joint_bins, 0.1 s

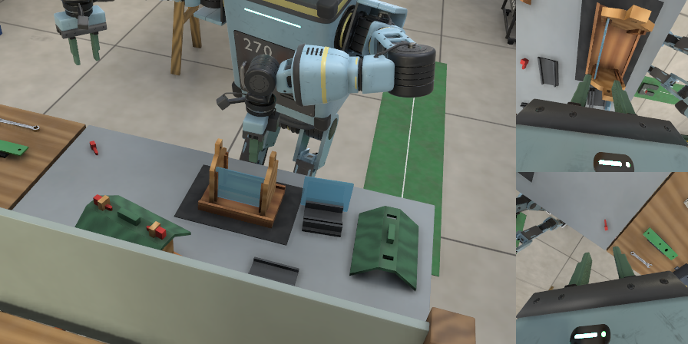R joints 102 56 -63 98 -88 115 -23, 464 -346 302, 1 1 -100, 91 -42 0, 40. L joints 125 36 -108 111 -77 79 -3, 427 146 202, 0 0 -100, -96 -27 0, 38. Torso joints 490. Base. Camera 1330 632 1022, -67 -35 -65, -51 86 6

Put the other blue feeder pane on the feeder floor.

128 128 128 128 128 128 128 92 130 143 127 142 126 130 130 89 128 128 128 128
